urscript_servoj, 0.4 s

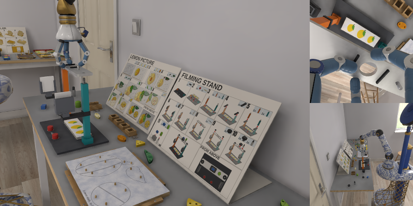R joints 23 21 -17 99 4 59 47, 421 -285 273, 0 -6 -100, 4 -100 6, 38, tips 0 -16 131, 32 6 139, -32 5 139. Torso joints 589. Base. Camera 167 -1270 476, 51 79 -33, 85 -53 4
servoj([0.4008, 0.3674, -0.2976, 1.7308, 0.0616, 1.0216, 0.8266])
rq_move(187)
set_thumb([0.000, -0.016, 0.131])
set_index([0.032, 0.006, 0.139])
set_middle([-0.032, 0.005, 0.139])
set_torso([0.589])
set_base([0.000, 0.000, 0.0000])

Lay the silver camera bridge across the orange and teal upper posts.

servoj([0.4007, 0.3722, -0.2972, 1.7364, 0.0623, 1.0099, 0.8266])
rq_move(213)
set_thumb([0.000, -0.016, 0.130])
set_index([0.003, 0.002, 0.125])
set_middle([-0.002, 0.001, 0.126])
